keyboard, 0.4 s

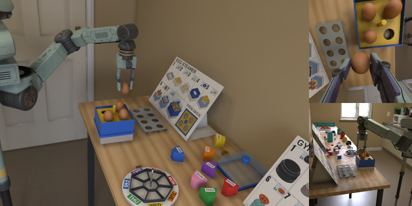R -84 514 1135, 1 100 1, -97 1 -26, 42. Base. Camera 716, 5 46 89, 99 -11 0

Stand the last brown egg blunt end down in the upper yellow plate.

> a56 f9 s61 x4
